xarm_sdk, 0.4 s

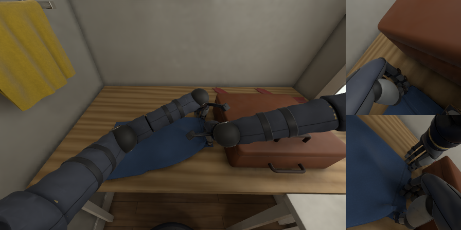R 500 -116 819, 10 -9 -99, 99 9 9, 37, tips 15 21 125, 21 73 126, 4 72 125, -13 73 122, -28 75 109. L 637 -101 815, 0 0 -100, -95 33 0, 0, tips 14 -47 121, 22 -54 126, 5 -55 125, -13 -49 122, -28 -51 110. Base. Head 6 43. Camera 131 8 1298, 73 7 -68, 10 -100 0
right.set_servo_cartesian([500.2, -115.5, 819.4, 174.8, 5.7, 94.9])
right.set_gripper_position(324)
right.move_thumb(14.6, 20.9, 124.7)
right.move_index(21.3, 72.6, 126.0)
right.move_middle(4.0, 72.4, 125.4)
right.move_ring(-12.7, 73.0, 121.7)
right.move_little(-28.0, 74.6, 109.1)
left.set_servo_cartesian([636.8, -101.3, 815.3, -179.9, -0.2, -109.1])
left.set_gripper_position(0)
left.move_thumb(14.0, -46.8, 121.0)
left.move_index(21.7, -54.3, 125.6)
left.move_middle(5.1, -55.4, 124.9)
left.move_ring(-13.0, -49.2, 122.1)
left.move_little(-28.0, -50.8, 109.6)
base.move(0.0, 0.0, 0.0)
head.move(5.6, 43.1)

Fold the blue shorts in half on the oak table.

right.set_servo_cartesian([500.9, -115.7, 816.3, 174.8, 5.7, 94.9])
right.set_gripper_position(68)
right.move_thumb(16.8, 41.9, 119.5)
right.move_index(20.5, 60.4, 122.7)
right.move_middle(4.0, 67.0, 123.4)
right.move_ring(-12.7, 66.0, 121.7)
right.move_little(-27.9, 67.9, 109.1)
left.set_servo_cartesian([638.0, -100.6, 812.2, -180.0, -0.2, -109.0])
left.move_thumb(21.1, -79.3, 100.1)
left.move_index(19.2, -30.6, 113.3)
left.move_middle(4.5, -44.0, 119.5)
left.move_ring(-13.0, -48.8, 122.0)
left.move_little(-27.8, -51.6, 109.6)
base.move(0.1, 0.0, 0.0)
